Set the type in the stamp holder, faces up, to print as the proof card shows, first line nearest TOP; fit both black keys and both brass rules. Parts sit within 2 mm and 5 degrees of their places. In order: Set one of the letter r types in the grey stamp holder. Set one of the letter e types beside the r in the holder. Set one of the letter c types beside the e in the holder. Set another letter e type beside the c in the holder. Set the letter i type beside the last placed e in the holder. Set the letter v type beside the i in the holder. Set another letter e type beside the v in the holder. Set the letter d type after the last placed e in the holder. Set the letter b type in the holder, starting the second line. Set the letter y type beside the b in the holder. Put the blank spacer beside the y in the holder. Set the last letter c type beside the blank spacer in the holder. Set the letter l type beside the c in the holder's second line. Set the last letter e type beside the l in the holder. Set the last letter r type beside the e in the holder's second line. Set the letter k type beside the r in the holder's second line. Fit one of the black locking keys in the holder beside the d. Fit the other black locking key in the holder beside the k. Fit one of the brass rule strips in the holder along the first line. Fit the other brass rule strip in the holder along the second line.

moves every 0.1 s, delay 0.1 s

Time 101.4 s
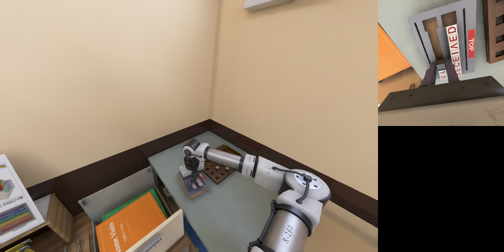C529 R503643357500600499588500547024e576577303

R509480519500499500508
R515489533500496500500
R520499544501494500500
R522504550501492500500
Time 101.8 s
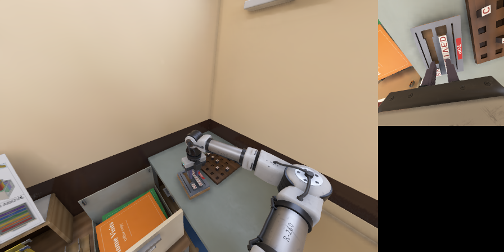C529 R507637365500600499587500549024e574575305

R522506550501491500500
R521508547501492499500
R519510542501495499500
R515510533501497500500
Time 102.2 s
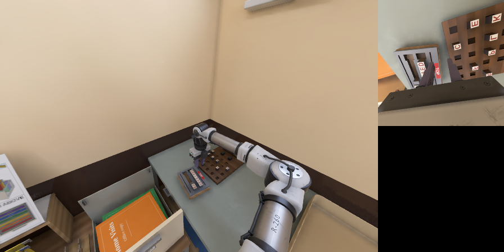C529 R515639385500600500581500559032e568577311

R511510523
R506507512
R502502505
R500500501
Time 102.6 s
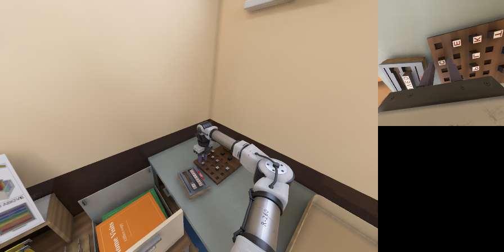C529 R520643396500600500579500561032e563580316

hold
R500501500
R500505499
R500510499
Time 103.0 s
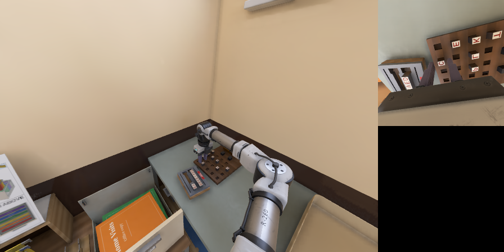C529 R520643396500600501579500561032e563580316

R500512499e500510501
R500511500
R500507500
R500504500
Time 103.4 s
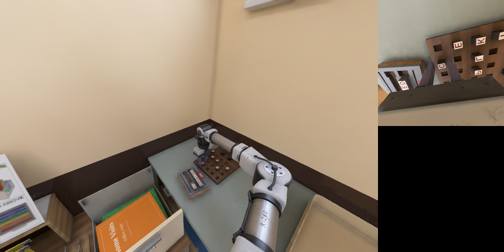C529 R520648396500600500579500561032e564584316

hold
hold
R500500500500500500468
hold
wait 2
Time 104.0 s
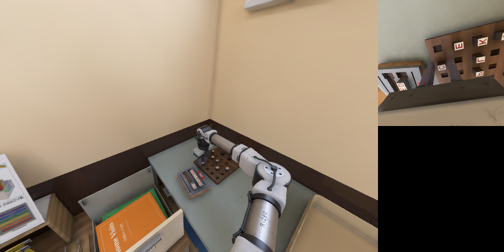C529 R520649396500600501579500561032e564584316

hold
hold
hold
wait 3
R500493500
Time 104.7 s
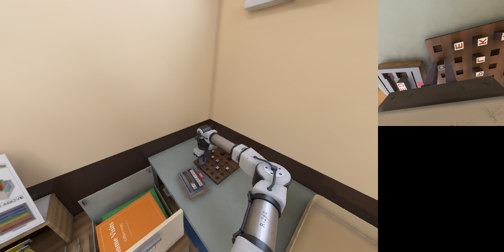C529 R520649396500600501579500561017e564584316

R500485499
R498475497
R495469491500501500500
R487473477500504500500
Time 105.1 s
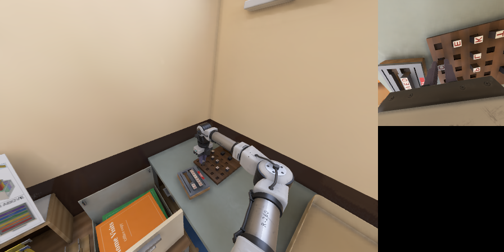C529 R519641395500600501579500561017e565579315

R479483462499506500500
R474493454499508500500
R473499452499509501500
R474503454499508501500
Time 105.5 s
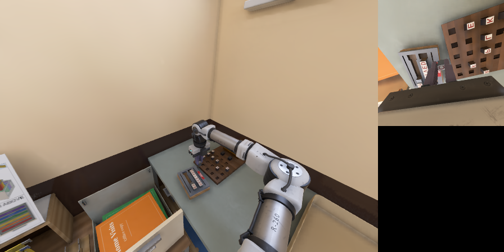C529 R512635381500600501584499554017e569575310

R477504459499505501500
R481505467
R486505476499501500500
R492504487
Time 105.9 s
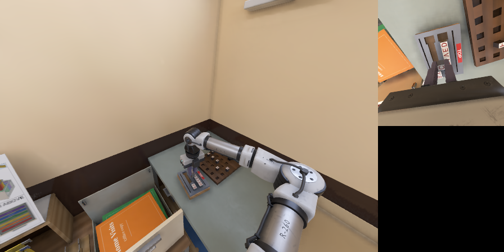C529 R502636363500600500588500548017e573575306

hold
R500500500
hold
R500500500
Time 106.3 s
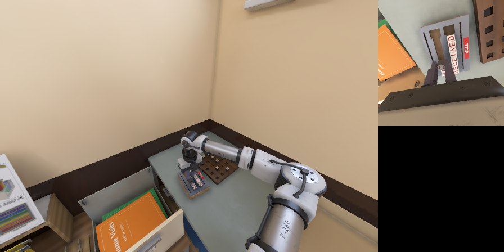C529 R501637361500600499588500547017e573575306

R500502500
R500505500
R500506500
R500506500
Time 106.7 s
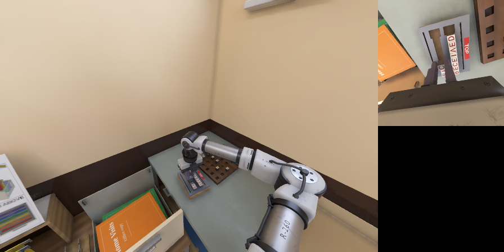C529 R501639361500600499588500547017e573576306

R500506500
R500506500
R500506500
R500506500
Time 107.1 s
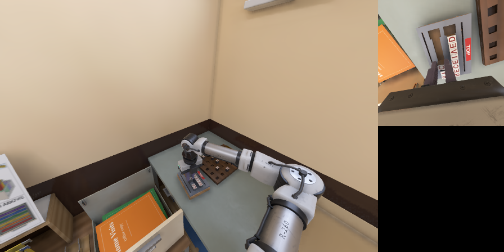C529 R501641361500600499588500547017e573577306

R500505500
R500505499
R501505498
R501505498
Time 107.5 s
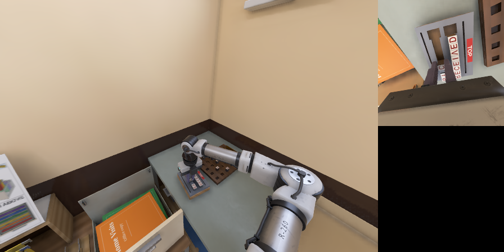C529 R501643360500600499588500547017e574578306

R501504499
R501504499500500500510
R500502499500500500507
R500501499
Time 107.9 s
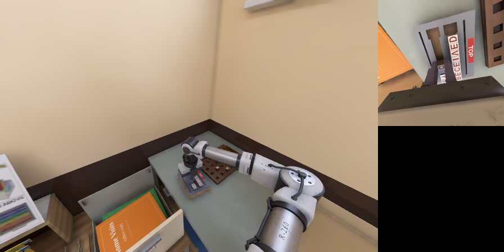C529 R501645360500600500588500547017e574578306

hold
hold
hold
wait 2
R500493500
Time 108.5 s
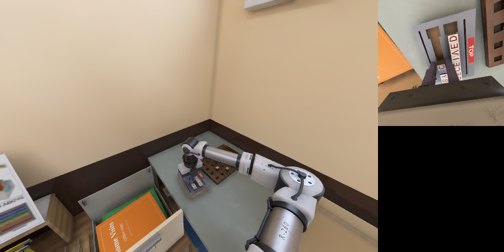C529 R501645360500600500588500547024e574579306

R501486501
R505481506
R511481514500500500508
R520488526500499500500e499500501
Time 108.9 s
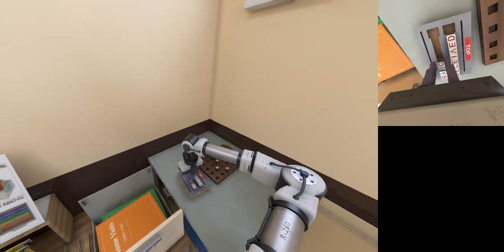C529 R502640361500600500588500547024e574576305

R527496536500498500500
R531502541500496500500
R531503542500494500500
R531504542501493499500
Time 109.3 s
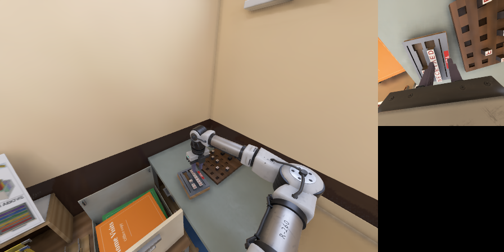C529 R514637377499600499586501551032e572577308

R532504542501493499500
R531504542501494499500
R531504541501495500500
R528506537501496500500
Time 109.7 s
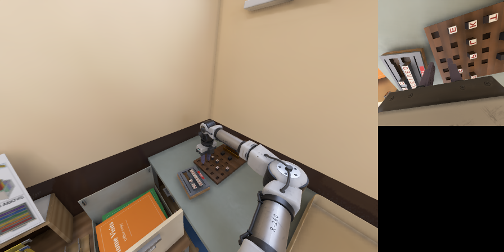C529 R527638395500600500581500559032e566579314

R525508533
R519509526
R513509519
R507506510
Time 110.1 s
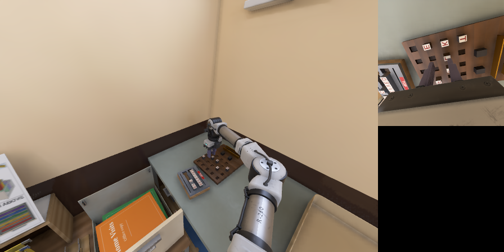C529 R536641406499600500579501561032e560581319

hold
hold
hold
R500505501
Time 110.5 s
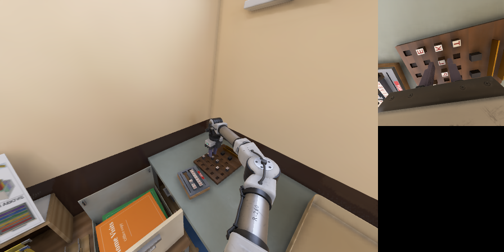C529 R537643409500600500579500561032e558582320

R500510501
R500512501
R500510500
R500507500
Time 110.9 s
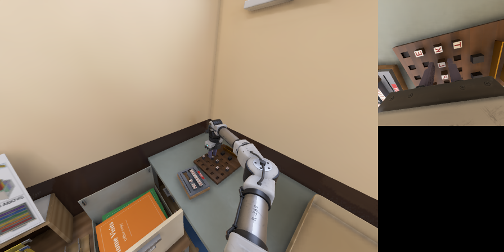C529 R538646409500600500579500561032e557583320

R500505500
hold
hold
R500500500500500500468
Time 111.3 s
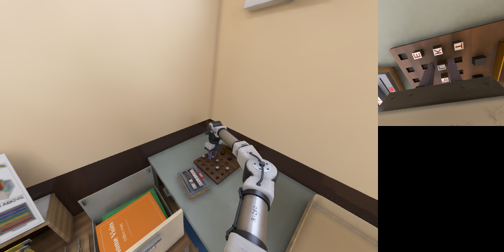C529 R538648409500600501579500561032e557584320

hold
hold
hold
hold
hold
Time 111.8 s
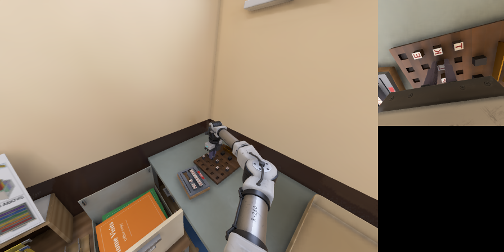C529 R538648409500600501579500561017e557584320

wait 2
R500493500
R500485500
R498475498
R494470493
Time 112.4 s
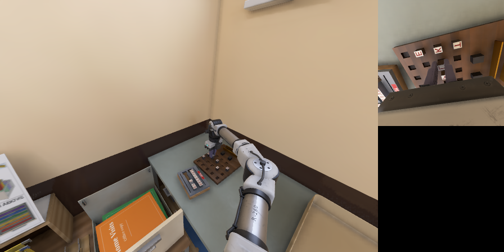C529 R537644409500600501579500561017e557583320

R484474481500501500500
R474481470500503500500
R468491463499504500500
R466497461499505500500
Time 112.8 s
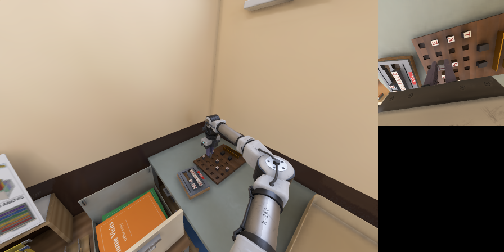C529 R530634400500600501581499559017e563577316

R465501459499506501500
R465502459499507501500e513502488
R465502459499506501500
R465502460499505501500
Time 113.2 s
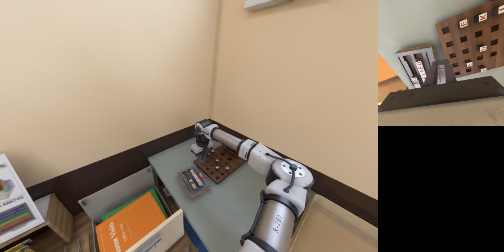C529 R515634383500600500586500551017e569575310

R467503463499504501500
R471504467
R477505474
R483504481
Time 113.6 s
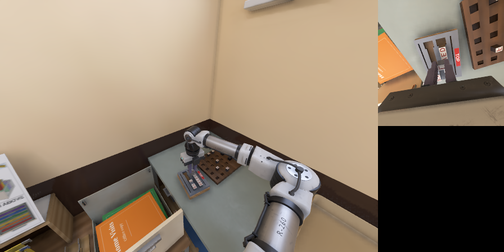C529 R503636367499600500588501548017e572575308

R491503490
R497501497
hold
hold
R500501500
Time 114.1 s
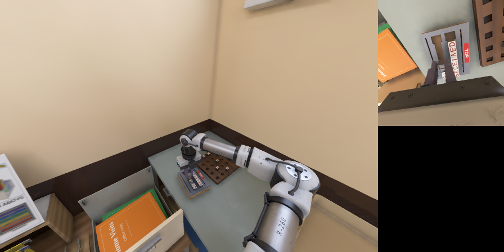C529 R499637364499600499588501548017e571575308

R500504500
R500506500500501499500
R500506500
R500505500
